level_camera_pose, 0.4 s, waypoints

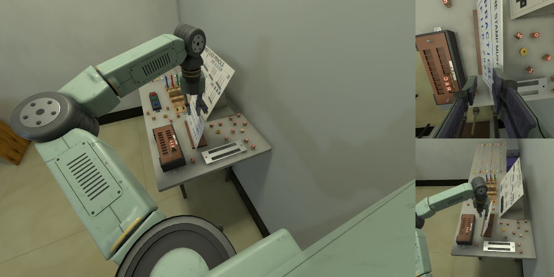R -58 372 485, -3 100 3, 97 3 22, 24. Base. Camera 1345, 0 75 66, 100 0 0
R485593371497600503597503522024 B500500500

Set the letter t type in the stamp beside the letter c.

R503595379493599508600507497024
